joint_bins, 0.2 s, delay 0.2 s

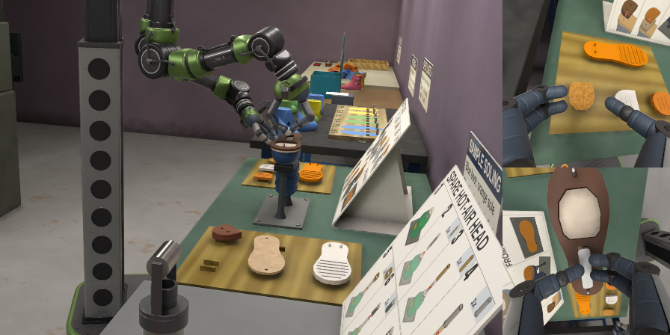R joints 40 -10 118 14 -71 160, 387 -443 976, 0 0 -100, -94 34 0, 6, tips 0 -11 128, 12 12 132, -12 12 132. L joints -15 -13 84 70 -57 32, 441 5 836, 61 -38 -70, -41 -90 14, 49, tips 0 33 130, 12 -32 131, -12 -32 131. Torso joints 760. Base. Camera 33 -1941 1305, 16 95 -27, 99 -16 5

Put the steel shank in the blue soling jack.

128 128 126 128 130 128 0 128 128 128 128 128 128 128 128 128 128 128 128 128 128 128 99 128 128 128 128 128 128 128 128 128 128 128 128 128
